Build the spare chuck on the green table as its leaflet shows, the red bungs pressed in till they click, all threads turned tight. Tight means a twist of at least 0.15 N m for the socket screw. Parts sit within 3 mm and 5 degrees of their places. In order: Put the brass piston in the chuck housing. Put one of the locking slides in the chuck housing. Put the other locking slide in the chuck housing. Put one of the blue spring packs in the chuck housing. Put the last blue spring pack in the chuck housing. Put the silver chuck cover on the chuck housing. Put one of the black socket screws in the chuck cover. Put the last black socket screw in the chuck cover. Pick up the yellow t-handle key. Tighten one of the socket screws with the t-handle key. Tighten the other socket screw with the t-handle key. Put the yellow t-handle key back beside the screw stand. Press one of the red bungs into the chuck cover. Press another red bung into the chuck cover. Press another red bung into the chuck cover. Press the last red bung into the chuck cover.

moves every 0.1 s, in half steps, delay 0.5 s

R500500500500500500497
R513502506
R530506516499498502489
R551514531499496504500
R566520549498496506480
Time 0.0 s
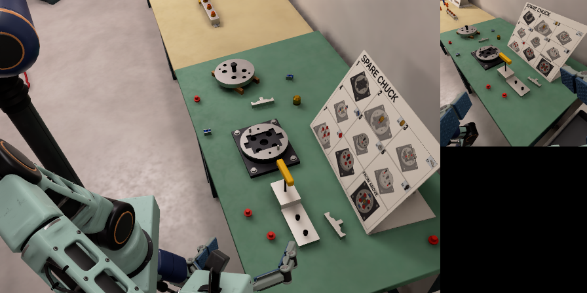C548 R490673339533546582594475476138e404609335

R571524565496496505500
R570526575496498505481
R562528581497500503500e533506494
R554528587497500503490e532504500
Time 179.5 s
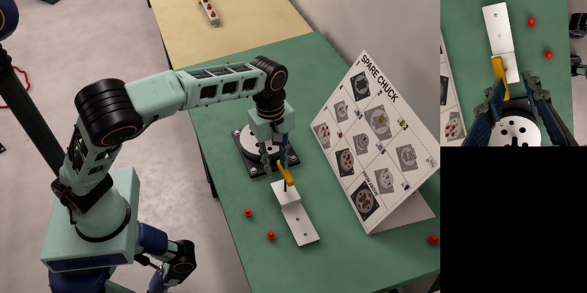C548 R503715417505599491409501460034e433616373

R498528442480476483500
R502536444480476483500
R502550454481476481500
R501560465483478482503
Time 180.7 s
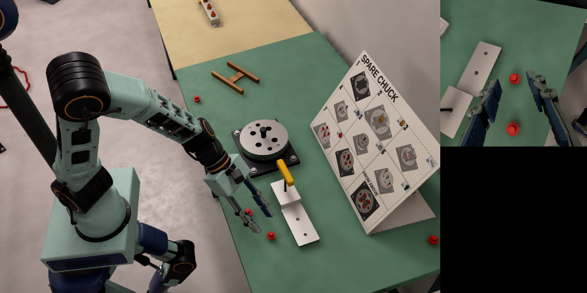C548 R492739392548580464440500420045e424610380

R527522482
R524528485
R514530490
R505524497
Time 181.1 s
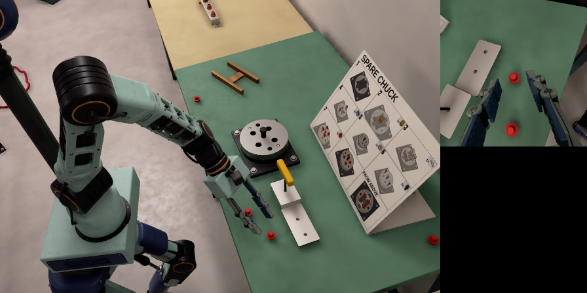C548 R492740392548580464440500420045e426611380

R499514502
hold
hold
hold
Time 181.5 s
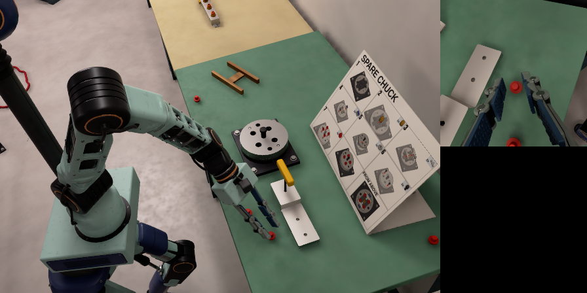C548 R498744388548580464440500420030e432615376

R500500500500500500470
hold
hold
hold
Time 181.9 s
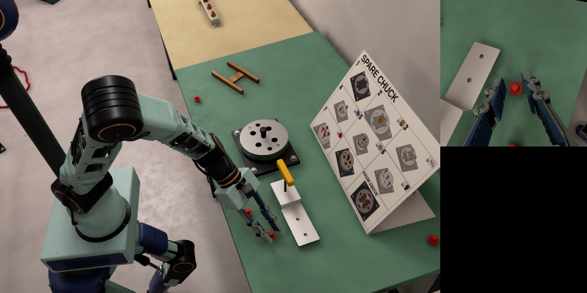C548 R498747388548580464441500420030e436617374

hold
hold
hold
hold
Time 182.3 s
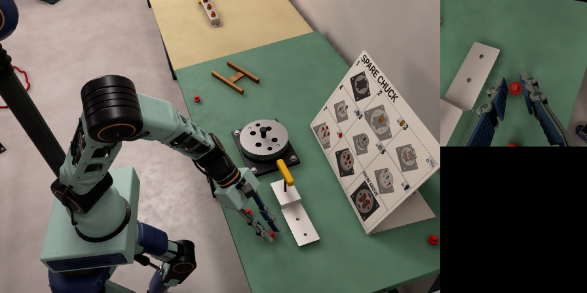C548 R498747388548580464441500420024e436617374

R500482500
R498464508500498500500
R493458535
R488460563500496500500
R485466585500494500500e487488534
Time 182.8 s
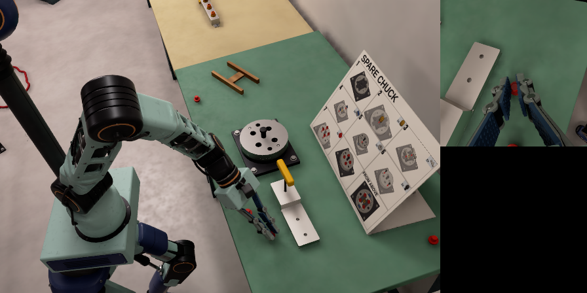C548 R498747388548580464441500420011e436617375

R480472599500494500500e503498530
R483478604500494500500e515504530
R489480606500494500500
R497480604499492502500
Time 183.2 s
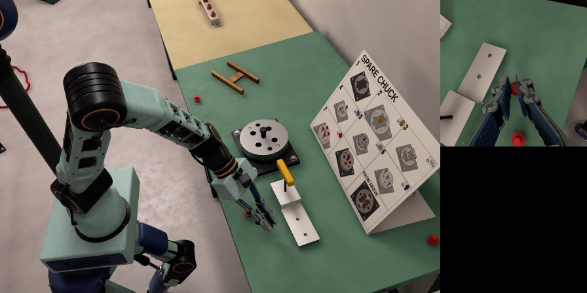C548 R497740393549580465442500419011e430613378

R508480606499492502500
R519480603502492501500e544526531
R530480600503492499500e546530532
R537482598501492498500e548534539
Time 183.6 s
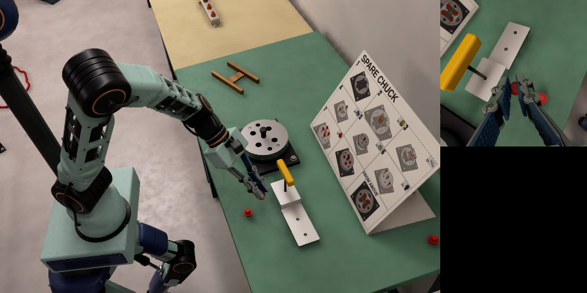C548 R494734412551580467445500416011e429612386

R542484598501492498500e546538545
R543496588501494498500
R537508573501496498500
R522520547503496499500
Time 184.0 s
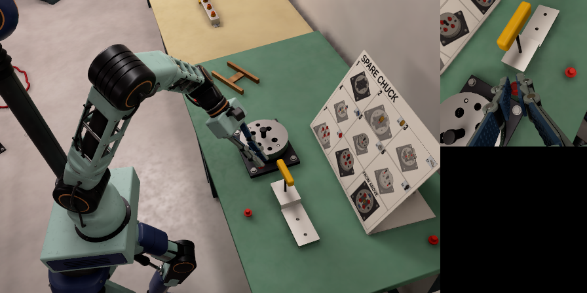C548 R496729438552580470450499413011e438616393

R510526520
R503518505
R500508500500498500500
hold
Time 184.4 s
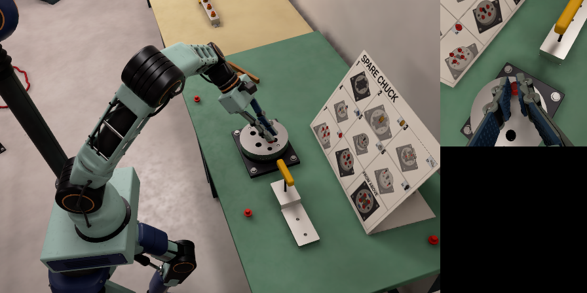C548 R503727456553580472454499411011e449625403

hold
R500500500
hold
R500504500
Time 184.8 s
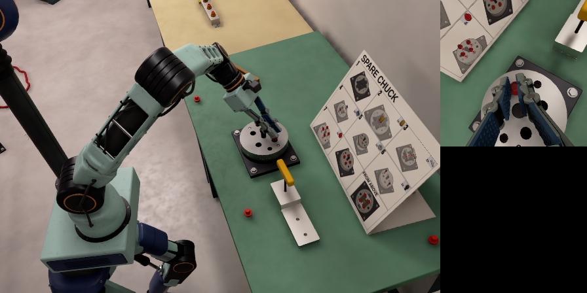C548 R507732463554580473455500410011e453629408

R500510500
R500512500
R500510500
R500508500
R500510500
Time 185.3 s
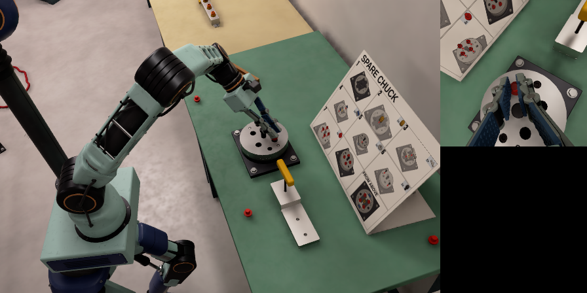C548 R507732463554580473456500410011e453629408

R500512500
R500510500
R500500500
hold
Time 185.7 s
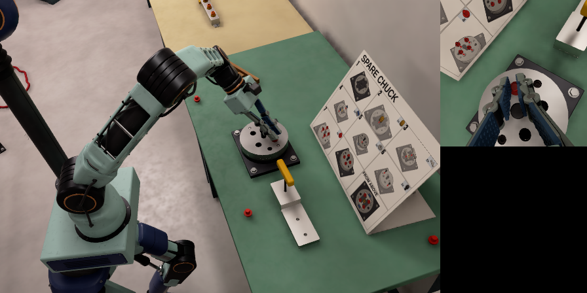C548 R507734463554580473456500410011e454630409

hold
hold
hold
hold
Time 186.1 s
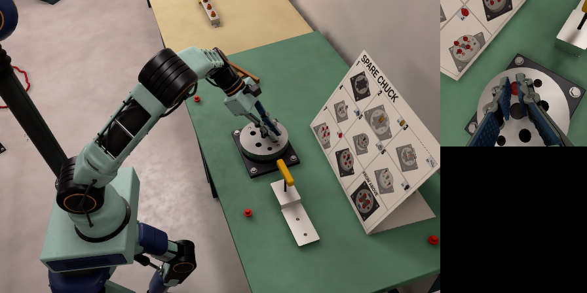C548 R507735463554580473456500410011e454631409

R500504500
R500508500
R500510500
R500512500
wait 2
R501506498
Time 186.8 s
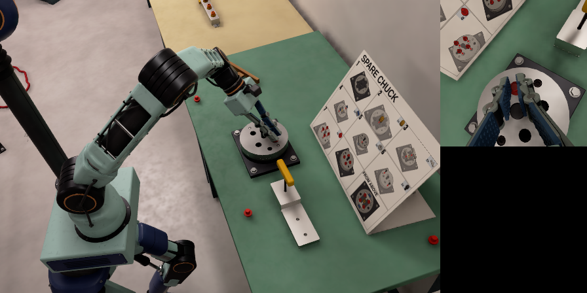C548 R507735463554580473456500410011e454631409

R501502498
R501500498
hold
hold
R500500500500500500510
